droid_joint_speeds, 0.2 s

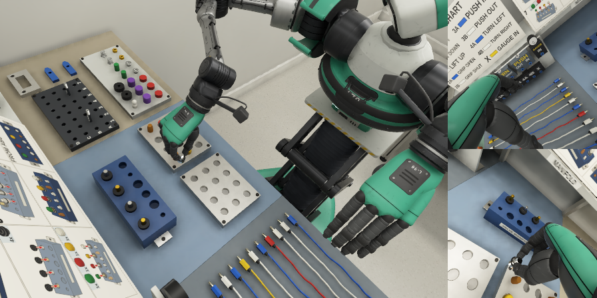R joints 96 58 -88 114 58 -72 61, 541 -181 98, -1 0 -100, 100 0 -1, 1, tips 15 35 124, 16 57 125, 6 44 66, -10 41 59, -21 40 53. L joints 104 55 -61 116 76 -100 55, 475 181 296, 0 0 -100, -100 0 0, 96, tips 15 12 123, 21 -106 124, 4 -106 125, -13 -107 122, -28 -104 102. Torso joints 236. Base. Camera 814 157 727, -47 -37 -80, -74 66 13

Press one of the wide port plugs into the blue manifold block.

[0.07, -0.76, -0.04, -1.02, 0.09, 0.13, -0.24, 1.00, 0.000, 0.000, 0.000, 0.000, 0.000, 0.000, 0.000, 0.000, 0.000, 0.000, 0.000, 0.000, 0.000, 0.000, 0.000, 0.02, -0.01, 0.01, -0.01, 0.01, -0.01, -0.01, 0.00, 0.000, 0.000, 0.000, 0.000, 0.000, 0.000, 0.000, 0.000, 0.000, 0.000, 0.000, 0.000, 0.000, 0.000, 0.000, -0.006, 0.000, 0.000, 0.00]
